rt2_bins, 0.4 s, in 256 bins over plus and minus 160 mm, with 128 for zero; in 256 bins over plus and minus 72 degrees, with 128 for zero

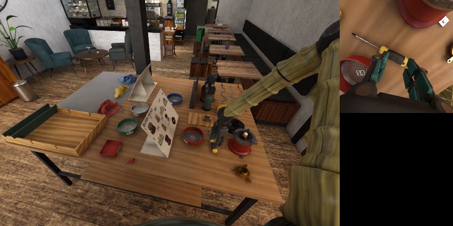R 617 -476 85, 2 0 -100, -100 7 -2, 48. Base. Head -16 40. Camera 132 -25 818, 74 -21 -64, -27 -96 0

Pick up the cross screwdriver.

0 127 128 134 130 127 57 145 128 128 128 128 128
